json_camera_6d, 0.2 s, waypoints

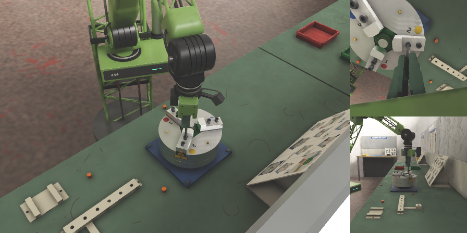R 29 28 882, -3 70 72, -1 72 -70, 5. Base. Camera 838, 2 -70 -72
{"arm": {"position": [0.029, 0.028, 0.882], "rotation": [0.999, 0.028, 0.018, -0.007, 0.715, -0.699], "gripper": 0.005}, "base": [0.000, 0.000, 0.000]}

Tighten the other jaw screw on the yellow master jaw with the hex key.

{"arm": {"position": [0.029, 0.027, 0.882], "rotation": [0.934, 0.273, -0.232, -0.357, 0.664, -0.657], "gripper": 0.000}, "base": [0.000, 0.000, 0.000]}
